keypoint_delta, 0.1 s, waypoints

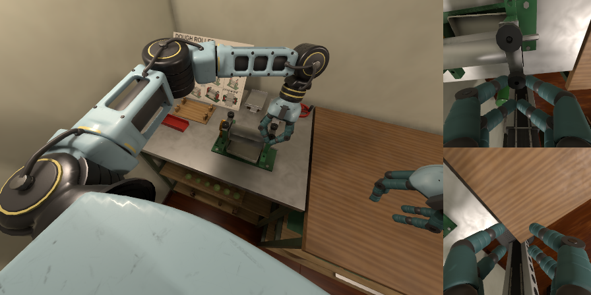R 384 346 81, 0 100 0, 52 0 -86, 32, tips 19 -24 131, 19 24 131, -19 24 131, -19 -25 131. L 159 380 289, -16 94 -29, 87 0 -49, 19, tips 19 17 131, 19 -18 131, -19 -7 127, -19 7 127. Base. Head 29 56. Camera 560, 0 83 56, 100 0 0

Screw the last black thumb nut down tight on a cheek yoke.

R499500501504500494500499501t500499500i500500500m500501500r500499499 L510501487440499537490499544t500491497i499513495m500502499r500498499 B500500500 E495500
